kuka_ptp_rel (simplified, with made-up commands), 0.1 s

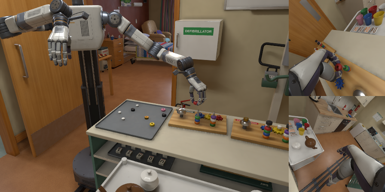R joints 88 13 -76 86 -128 90 -112, 625 21 447, 0 0 -100, 100 0 0, 96, tips 15 -12 123, 21 106 124, 4 106 125, -13 107 122, -28 104 102. L joints 8 51 5 71 37 -54 21, 513 648 155, 0 -1 -100, -83 -56 1, 22, tips 15 -28 124, 23 -65 125, 6 -66 125, -10 -43 56, -22 -42 51. Torso joints 914. Base. Camera 1531 250 640, -92 10 -39, 11 99 -2

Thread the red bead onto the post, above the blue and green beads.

R: PTP_REL {A1 0.01, A2 0.00, A3 0.00, A4 0.09, A5 -0.01, A6 0.05, A7 0.06}
L: PTP_REL {A1 0.91, A2 -0.72, A3 -0.56, A4 -2.02, A5 -0.14, A6 1.30, A7 -0.93}
L: GRIP(7.1)
